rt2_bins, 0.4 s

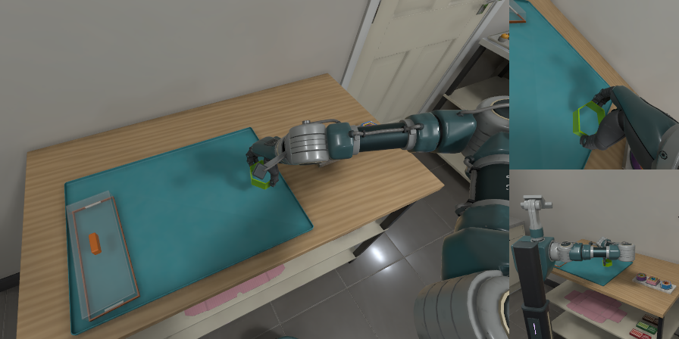R 464 -333 927, 0 -1 -100, 97 -24 0, 65, tips 15 6 125, 24 86 125, 6 86 126, -10 43 56, -22 41 51. Base. Camera 231 10 1493, 36 -47 -80, -77 -64 3

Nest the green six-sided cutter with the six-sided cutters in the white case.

0 110 55 128 129 128 120 122 128 128 128 128 128 128 128 128 128 128 128 128 128 128 128 128 128 128
